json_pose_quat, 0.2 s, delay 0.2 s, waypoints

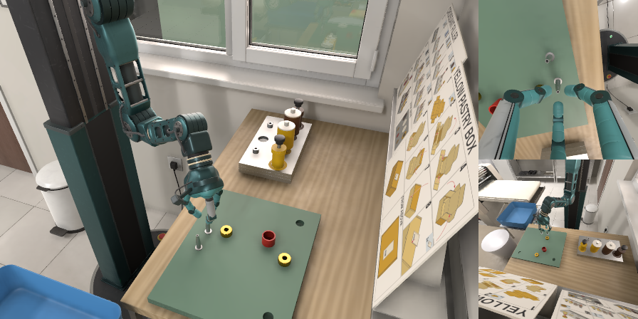R 407 -139 92, 0 0 -100, -75 66 0, 25, tips 0 -21 152, 18 10 152, -18 10 152. Base. Camera 793 -720 810, -35 71 -61, 90 44 -1
{"arm": {"position": [0.407, -0.139, 0.092], "rotation": [0.001, -0.411, 0.912, 0.000], "gripper": 0.025, "thumb": [0.000, -0.021, 0.152], "index": [0.018, 0.010, 0.152], "middle": [-0.018, 0.010, 0.152]}, "base": [0.000, 0.000, 0.000]}

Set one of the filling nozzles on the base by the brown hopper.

{"arm": {"position": [0.407, -0.138, 0.084], "rotation": [0.001, -0.411, 0.912, -0.001], "gripper": 0.022, "thumb": [0.000, -0.019, 0.152], "index": [0.014, 0.008, 0.151], "middle": [-0.015, 0.008, 0.151]}}
